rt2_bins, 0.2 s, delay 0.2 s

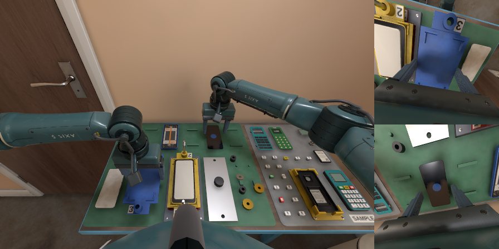R 569 -111 45, 0 1 -100, 0 100 1, 69. L 359 124 67, 1 -1 -100, 0 100 -1, 91. Base. Head 0 43. Camera 112 0 503, 73 0 -68, 0 -100 0

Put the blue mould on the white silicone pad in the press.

0 128 128 128 128 128 128 94 128 95 144 128 129 130 66 128 128 128 128 128
